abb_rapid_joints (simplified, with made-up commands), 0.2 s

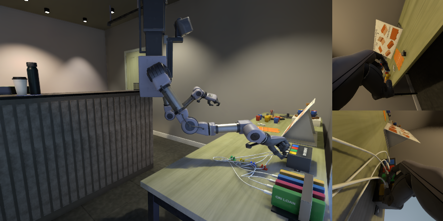R joints 28 9 68 23 -33 -66, 711 -351 860, 59 -40 -70, 70 68 21, 4, tips 15 32 108, 22 57 110, 5 45 63, -12 44 56, -28 41 51. L joints 5 10 130 0 -74 -37, 511 352 1029, 46 51 -73, -84 51 -18, 15, tips 15 -26 108, 23 -67 109, 5 -44 74, -11 -40 66, -27 -38 60. Torso joints 470. Base. Camera 131 -1193 1239, -5 99 -16, 100 5 0
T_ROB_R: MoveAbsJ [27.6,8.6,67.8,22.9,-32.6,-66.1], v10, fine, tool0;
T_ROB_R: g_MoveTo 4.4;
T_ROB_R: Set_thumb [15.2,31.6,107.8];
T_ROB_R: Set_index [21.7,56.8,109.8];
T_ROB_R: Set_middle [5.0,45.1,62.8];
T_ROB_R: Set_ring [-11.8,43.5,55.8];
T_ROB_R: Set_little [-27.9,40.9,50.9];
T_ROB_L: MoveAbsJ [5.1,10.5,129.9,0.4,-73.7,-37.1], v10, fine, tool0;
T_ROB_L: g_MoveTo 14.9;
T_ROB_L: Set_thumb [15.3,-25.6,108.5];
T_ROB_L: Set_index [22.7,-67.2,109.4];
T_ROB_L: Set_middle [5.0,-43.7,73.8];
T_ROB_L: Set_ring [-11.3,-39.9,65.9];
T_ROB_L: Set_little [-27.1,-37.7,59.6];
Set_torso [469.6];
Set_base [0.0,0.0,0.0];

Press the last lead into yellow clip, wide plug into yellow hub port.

T_ROB_R: MoveAbsJ [27.2,8.5,68.0,22.5,-32.0,-66.0], v10, fine, tool0;
T_ROB_R: g_MoveTo 0.0;
T_ROB_R: Set_thumb [15.2,30.6,107.8];
T_ROB_R: Set_index [21.7,55.8,109.8];
T_ROB_R: Set_middle [5.0,45.1,62.9];
T_ROB_R: Set_ring [-11.9,43.5,55.9];
T_ROB_R: Set_little [-27.9,40.9,51.0];
T_ROB_L: MoveAbsJ [5.3,10.2,129.8,0.3,-73.7,-37.3], v20, fine, tool0;
T_ROB_L: Set_thumb [15.2,-25.6,107.8];
T_ROB_L: Set_index [22.6,-67.3,109.4];
T_ROB_L: Set_middle [5.0,-43.9,73.8];
T_ROB_L: Set_ring [-11.4,-39.8,66.0];
T_ROB_L: Set_little [-27.1,-37.7,59.7];
Set_base [0.2,-0.1,0.0];
